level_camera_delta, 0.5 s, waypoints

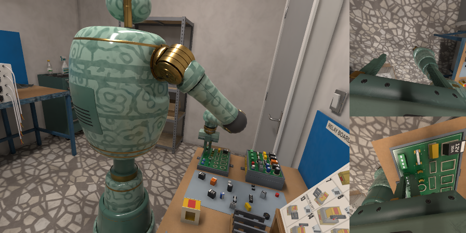R 223 512 945, 0 100 0, 95 0 -32, 12. L -306 114 1308, 0 100 -1, 77 -1 -64, 110. Base. Camera 554, 2 32 95, 100 -7 0

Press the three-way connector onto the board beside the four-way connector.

R500504500500500500510 L500500500 B500500500
